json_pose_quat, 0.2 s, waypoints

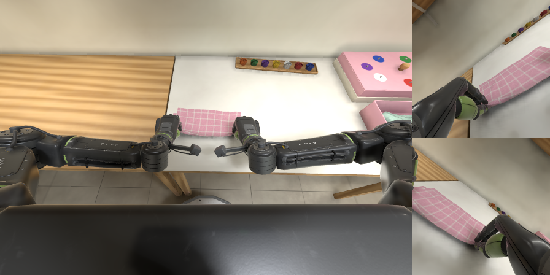R 397 -113 26, 32 6 -95, 95 0 32, 0, tips 15 42 125, 22 52 126, 5 50 125, -13 47 122, -28 49 109. L 406 107 26, 34 -3 -94, -94 1 -34, 0, tips 16 -41 125, 22 -52 126, 4 -49 126, -13 -47 122, -28 -49 109. Base. Head 0 62. Camera 86 0 568, 47 0 -88, 0 -100 0
{"right": {"position": [0.397, -0.113, 0.026], "rotation": [0.092, 0.695, 0.700, 0.137], "gripper": 0.000, "thumb": [0.015, 0.042, 0.125], "index": [0.022, 0.052, 0.126], "middle": [0.005, 0.050, 0.125], "ring": [-0.013, 0.047, 0.122], "little": [-0.028, 0.049, 0.109]}, "left": {"position": [0.406, 0.107, 0.026], "rotation": [0.109, -0.690, 0.704, -0.132], "gripper": 0.000, "thumb": [0.016, -0.041, 0.125], "index": [0.022, -0.052, 0.126], "middle": [0.004, -0.049, 0.126], "ring": [-0.013, -0.047, 0.122], "little": [-0.028, -0.049, 0.109]}, "base": [0.000, 0.000, 0.000], "head": [-0.002, 1.080]}

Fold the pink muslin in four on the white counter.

{"right": {"position": [0.398, -0.113, 0.026], "thumb": [0.016, 0.061, 0.117], "index": [0.020, 0.041, 0.122], "middle": [0.004, 0.045, 0.123]}, "left": {"position": [0.406, 0.108, 0.026], "thumb": [0.017, -0.061, 0.117], "index": [0.020, -0.040, 0.122], "middle": [0.005, -0.044, 0.123], "ring": [-0.013, -0.048, 0.122]}}
